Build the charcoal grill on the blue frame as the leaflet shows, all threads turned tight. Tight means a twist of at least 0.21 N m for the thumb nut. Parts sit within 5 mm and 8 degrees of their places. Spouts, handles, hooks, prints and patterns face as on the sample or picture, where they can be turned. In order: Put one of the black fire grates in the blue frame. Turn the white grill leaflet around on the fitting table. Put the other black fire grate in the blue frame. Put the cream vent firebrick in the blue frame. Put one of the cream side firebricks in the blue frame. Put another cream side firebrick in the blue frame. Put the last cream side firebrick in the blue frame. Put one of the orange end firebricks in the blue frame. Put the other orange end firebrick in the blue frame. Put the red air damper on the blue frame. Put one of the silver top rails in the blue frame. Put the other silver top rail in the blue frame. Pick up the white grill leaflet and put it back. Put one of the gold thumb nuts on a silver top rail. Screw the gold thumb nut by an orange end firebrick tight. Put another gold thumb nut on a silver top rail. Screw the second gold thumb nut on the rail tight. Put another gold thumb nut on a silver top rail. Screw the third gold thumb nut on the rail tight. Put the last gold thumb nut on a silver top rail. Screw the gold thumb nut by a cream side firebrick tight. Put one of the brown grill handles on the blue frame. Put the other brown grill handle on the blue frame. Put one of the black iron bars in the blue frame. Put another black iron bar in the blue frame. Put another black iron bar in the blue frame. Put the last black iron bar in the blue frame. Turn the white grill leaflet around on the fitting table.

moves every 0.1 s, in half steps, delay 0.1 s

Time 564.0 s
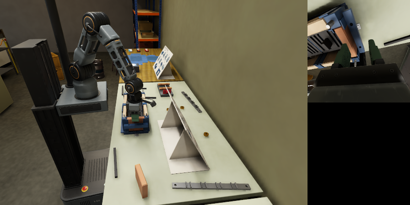C530 R482640433500600500497500400046e438522461

R513496409500538502500
R513500409500538502500
R514502407500540500500
R514502407500540500500
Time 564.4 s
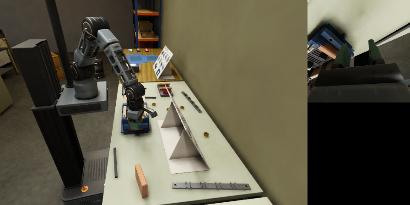C530 R485640414499600500469500405046e440528452

R513502409498538500500
R513504409498538500500
R513504409498538500500
R514506407500540500500
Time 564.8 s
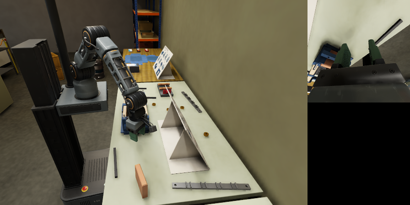C530 R488640394499600500443500418046e442536442

R514508407500540500500
R513510409498538500500
R513510409498538500500
R514510415498536500500
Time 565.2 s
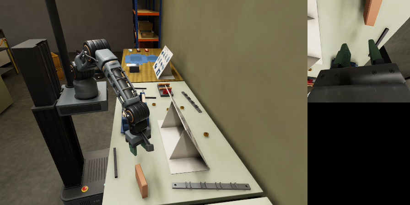C530 R490642375499600500421499438046e444549432

R513514423500532500500
R509514441500526500500
R506514456498518498500
R505512472498512498500
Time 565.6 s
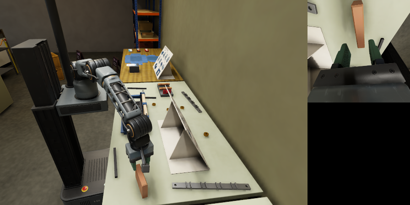C530 R492645359498600501409499459046e445568423

R503514482498506500500
R502510490
hold
R500498500500500500500
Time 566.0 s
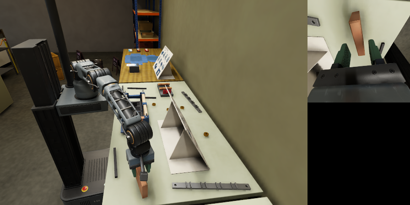C530 R493648354499600500407499464046e445576422

hold
hold
R502514500
R500528500498502500500
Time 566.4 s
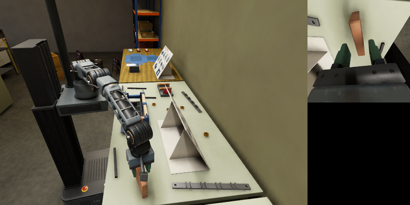C530 R493648354499600500407499464046e445577422

R500540500
R500542500
R500536500
R500524500
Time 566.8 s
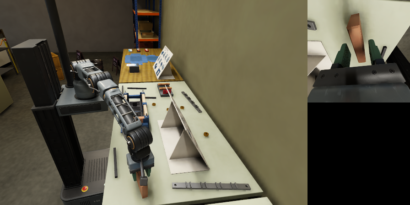C530 R493654354499600499406499465046e446581421

R500510500
R500504500
hold
R500500500500500500460
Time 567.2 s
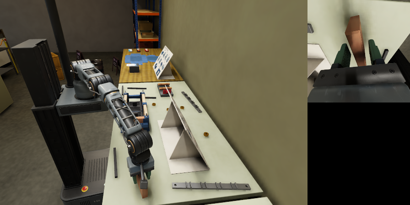C530 R493658354499600499406499465046e446584421

R500500500500500500460
R500500500500500500460
hold
R500498500500500500460
R500498500500500500465
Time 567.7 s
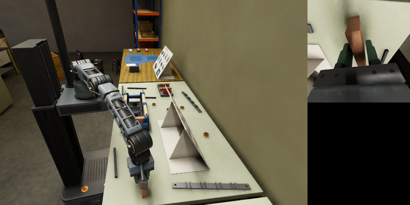C530 R493658354499600499406499465031e446584421

hold
hold
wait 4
R500486502
R499472508500498500500
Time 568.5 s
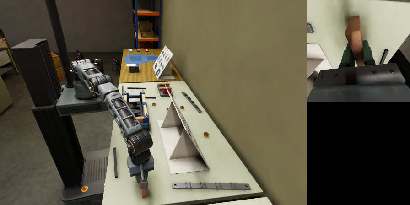C530 R493658354499600499406499465022e446584421

R498458524500494500500
R496452544500490500500
R491448570500484500500
R487446589500480500500
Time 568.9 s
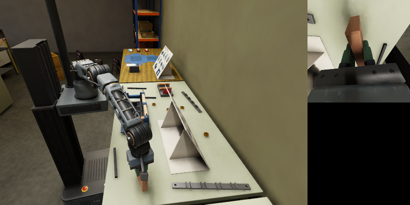C530 R492651359499600499408499461022e446569423

R485448601502478500500
R485450603502478500500
R487454603502476500500
R486456605502476500500
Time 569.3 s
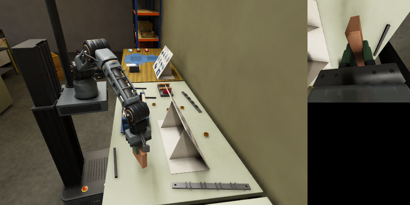C530 R490640379500600499415499447022e443544435

R486456605502476500500
R486456605502476502500
R486458605502476502500
R486460607502476500500
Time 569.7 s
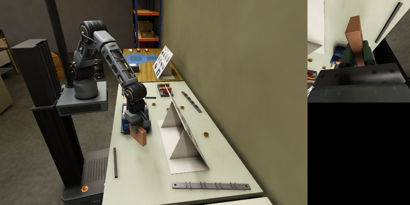C530 R487630401500600499426499433022e438528449

R486460605502476500500
R486460605502476500500
R488460606500476500500
R488460608500474500500
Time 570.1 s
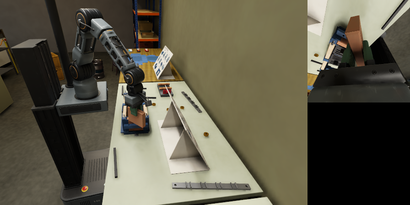C530 R484621423500600499439500421022e430518463

R486460607502474502500
R486460605502476502500
R488458606502476500500
R488458608502476500500
